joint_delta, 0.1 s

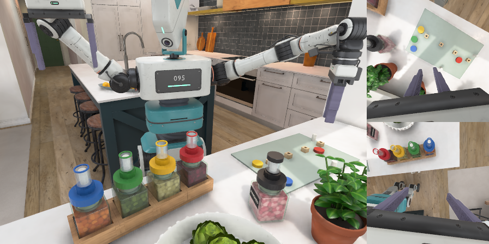R joints -5 136 35 80 -43 116 -162, 342 -377 409, 0 0 -100, 0 -100 0, 128. L joints 123 41 -114 55 -69 103 60, 548 389 240, 0 -1 -100, -74 67 -1, 36. Torso joints 388. Base. Camera 1048 -243 500, -88 26 -39, 28 96 0

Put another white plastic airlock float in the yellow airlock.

L496528478487490489699500 B500500500
